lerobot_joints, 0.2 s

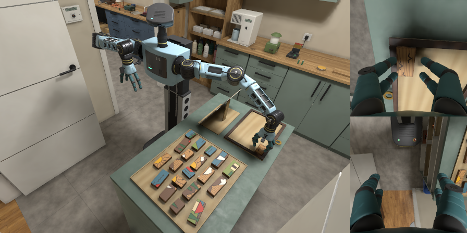R joints 111 14 -82 102 113 -98 1, 347 29 1169, 0 0 -100, 0 100 0, 112, tips 19 -66 131, 19 66 131, -19 66 131, -19 -66 131. L joints 74 117 -118 50 -55 65 -164, 10 773 915, 0 0 -100, 5 -100 0, 47, tips 19 32 131, 19 -31 131, -19 -31 131, -19 32 131. Torso joints 749. Base. Camera 911 880 1787, -56 -49 -66, -67 74 2
{"right_j1.pos": 110.9, "right_j2.pos": 13.8, "right_j3.pos": -82.4, "right_j4.pos": 101.5, "right_j5.pos": 112.7, "right_j6.pos": -97.7, "right_j7.pos": 0.7, "right_grip.pos": 100, "right_thumb_x.pos": 18.6, "right_thumb_y.pos": -65.8, "right_thumb_z.pos": 131.2, "right_index_x.pos": 18.6, "right_index_y.pos": 65.7, "right_index_z.pos": 131.2, "right_middle_x.pos": -18.6, "right_middle_y.pos": 65.7, "right_middle_z.pos": 131.2, "right_ring_x.pos": -18.6, "right_ring_y.pos": -65.7, "right_ring_z.pos": 131.2, "left_j1.pos": 74.3, "left_j2.pos": 117.2, "left_j3.pos": -117.8, "left_j4.pos": 50.1, "left_j5.pos": -54.8, "left_j6.pos": 64.5, "left_j7.pos": -164.1, "left_grip.pos": 42, "left_thumb_x.pos": 18.6, "left_thumb_y.pos": 31.6, "left_thumb_z.pos": 130.7, "left_index_x.pos": 18.6, "left_index_y.pos": -31.3, "left_index_z.pos": 130.8, "left_middle_x.pos": -18.6, "left_middle_y.pos": -31.5, "left_middle_z.pos": 130.7, "left_ring_x.pos": -18.6, "left_ring_y.pos": 32.0, "left_ring_z.pos": 131.2, "t1.pos": 749.3, "forward.pos": 0.0, "left.pos": 0.0, "turn_left.pos": 0.0}

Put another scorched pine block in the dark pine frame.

{"right_j1.pos": 110.9, "right_j2.pos": 13.8, "right_j3.pos": -82.4, "right_j4.pos": 101.4, "right_j5.pos": 112.7, "right_j6.pos": -97.7, "right_j7.pos": 0.6, "right_grip.pos": 100, "right_thumb_x.pos": 18.6, "right_thumb_y.pos": -65.8, "right_thumb_z.pos": 131.2, "right_index_x.pos": 18.6, "right_index_y.pos": 65.7, "right_index_z.pos": 131.2, "right_middle_x.pos": -18.6, "right_middle_y.pos": 65.7, "right_middle_z.pos": 131.2, "right_ring_x.pos": -18.6, "right_ring_y.pos": -65.7, "right_ring_z.pos": 131.2, "left_j1.pos": 61.7, "left_j2.pos": 125.9, "left_j3.pos": -108.2, "left_j4.pos": 71.2, "left_j5.pos": -56.7, "left_j6.pos": 58.9, "left_j7.pos": -136.5, "left_grip.pos": 43, "left_thumb_x.pos": 18.6, "left_thumb_y.pos": 31.8, "left_thumb_z.pos": 130.7, "left_index_x.pos": 18.6, "left_index_y.pos": -32.3, "left_index_z.pos": 130.8, "left_middle_x.pos": -18.6, "left_middle_y.pos": -31.9, "left_middle_z.pos": 130.7, "left_ring_x.pos": -18.6, "left_ring_y.pos": 32.9, "left_ring_z.pos": 131.2, "t1.pos": 749.3, "forward.pos": 0.0, "left.pos": 0.0, "turn_left.pos": 0.0}
